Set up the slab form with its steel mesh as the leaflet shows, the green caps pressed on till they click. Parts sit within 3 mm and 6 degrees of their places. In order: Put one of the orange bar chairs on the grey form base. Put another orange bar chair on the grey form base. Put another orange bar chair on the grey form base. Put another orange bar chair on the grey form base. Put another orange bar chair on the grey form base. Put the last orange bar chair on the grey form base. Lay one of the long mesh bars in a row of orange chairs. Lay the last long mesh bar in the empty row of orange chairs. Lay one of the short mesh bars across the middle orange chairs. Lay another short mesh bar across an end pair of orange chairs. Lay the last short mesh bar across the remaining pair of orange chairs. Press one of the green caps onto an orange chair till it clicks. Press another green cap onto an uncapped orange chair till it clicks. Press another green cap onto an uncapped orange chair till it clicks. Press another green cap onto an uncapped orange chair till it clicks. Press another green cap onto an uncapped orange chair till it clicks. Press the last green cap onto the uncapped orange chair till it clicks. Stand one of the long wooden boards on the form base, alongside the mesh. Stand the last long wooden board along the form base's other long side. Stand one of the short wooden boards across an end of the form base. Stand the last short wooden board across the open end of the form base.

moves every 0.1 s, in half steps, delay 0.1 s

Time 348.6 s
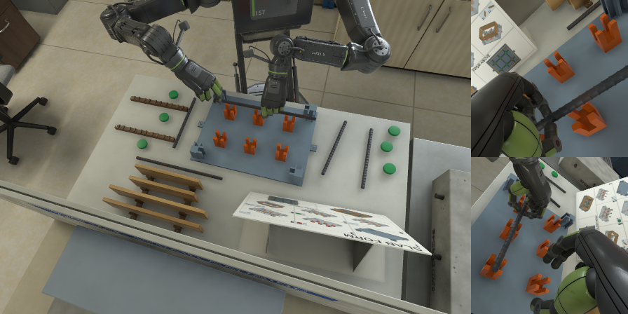C563 R460681393500600500591500458049t515515624i523579625m507578625r490540566l479539559e387655452 L509710395500600499526501597000t518464606i519444608m506455563r490457556l478458551e590679424

L502496501
L502498501
L502502501502500501500
L500508500
L500516500503500500500
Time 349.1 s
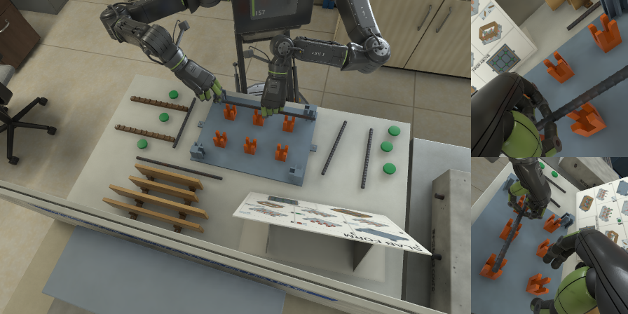C563 R460681393500600500591500458049t515515624i523579625m507578625r490540566l479539559e387655452 L509710395500600500526500597000t518464606i519444608m506455563r490457556l478458551e590679424

L500522503
L500524503
L502524501
L502528501499500502500
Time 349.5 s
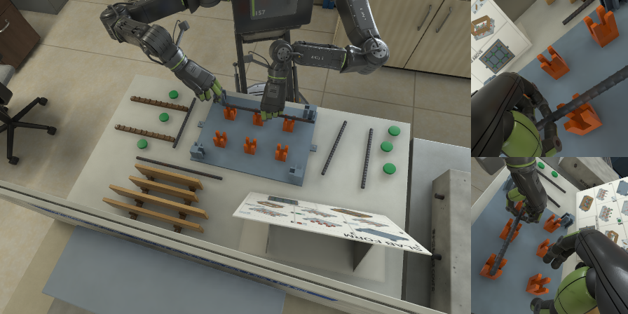C563 R460681393500600500591500458049t515515624i523579625m507578625r490540566l479539559e387655452 L508715395501600501526499597000t518464606i519444608m506455563r490457556l478458551e590682425

L503532502
L503530502
L500526503
L500514503
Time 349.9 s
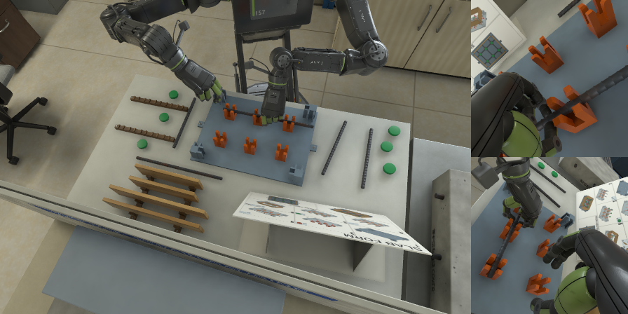C563 R460681393500600500591500458049t515515624i523579625m507578625r490540566l479539559e387655452 L508722395500600501526499597000t518464606i519444608m506455563r490457556l478458551e591685427

hold
hold
Lt501490496i502511494
L502496501t500500501i500501500
